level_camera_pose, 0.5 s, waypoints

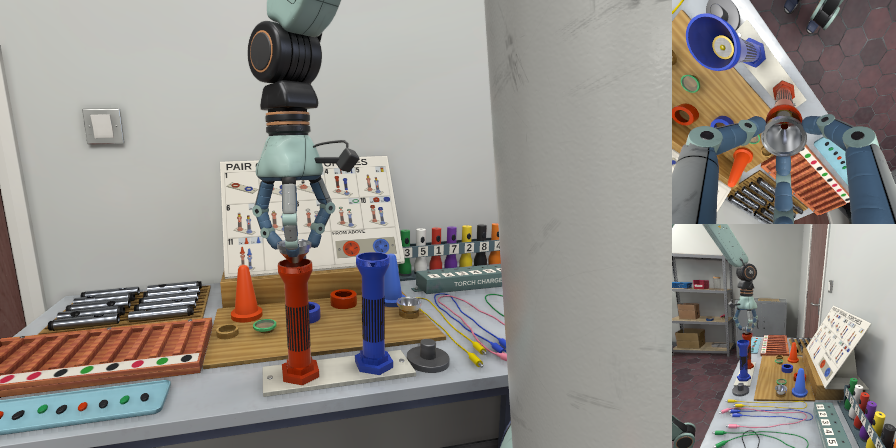R -64 134 560, 0 100 0, -84 0 -54, 44, tips 0 -31 147, 26 15 146, -26 14 146. Base. Camera 351, -1 19 98, 100 3 0
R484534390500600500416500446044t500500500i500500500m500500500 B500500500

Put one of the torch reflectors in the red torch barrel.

R484538390500600500416500446029t500504499i493497498m506497498
